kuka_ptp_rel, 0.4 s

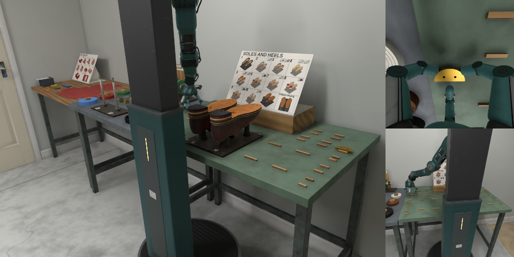R joints -47 32 40 14 -34 158, 421 384 15, 0 -1 -100, -51 -86 1, 48, tips 0 -33 136, 28 16 136, -28 16 137. Torso joints 820. Base. Camera -767 -931 553, 63 69 -35, 72 -69 -6

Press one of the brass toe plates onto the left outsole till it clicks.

PTP_REL {A1 0.04, A2 0.98, A3 -3.49, A4 1.11, A5 2.43, A6 -1.34}
GRIP(47.6)
